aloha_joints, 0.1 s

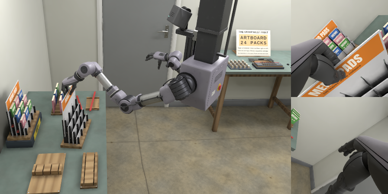R joints 9 26 132 11 -69 0, 537 -354 295, 55 -21 -80, 83 24 51, 96, tips 15 -12 123, 26 105 124, 5 106 125, -16 106 122, -40 102 103. L joints 52 6 76 -11 -87 17, 696 372 294, 9 6 -99, -90 -41 -10, 0, tips 15 -40 124, 21 -53 126, 5 -52 125, -11 -51 122, -29 -51 109. Torso joints 463. Base. Camera -495 1460 1189, 44 -75 -50, -84 -54 6
[0.910, 0.109, 1.318, -0.190, -1.525, 0.301, 0.00, 0.015, -0.040, 0.124, 0.021, -0.053, 0.126, 0.005, -0.052, 0.125, -0.011, -0.051, 0.122, -0.029, -0.051, 0.109, 0.150, 0.450, 2.302, 0.198, -1.200, 0.001, 1.00, 0.015, -0.012, 0.123, 0.026, 0.105, 0.124, 0.005, 0.106, 0.125, -0.016, 0.106, 0.122, -0.040, 0.102, 0.103, 0.463, 0.000, 0.000, 0.000]

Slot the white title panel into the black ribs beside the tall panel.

[0.872, 0.110, 1.321, -0.186, -1.487, 0.315, 0.00, 0.017, -0.059, 0.116, 0.020, -0.040, 0.121, 0.005, -0.048, 0.123, -0.011, -0.050, 0.121, -0.029, -0.051, 0.109, 0.151, 0.448, 2.301, 0.197, -1.200, 0.000, 1.00, 0.015, -0.012, 0.123, 0.026, 0.105, 0.124, 0.005, 0.106, 0.125, -0.016, 0.106, 0.122, -0.040, 0.102, 0.103, 0.463, 0.000, 0.000, 0.000]
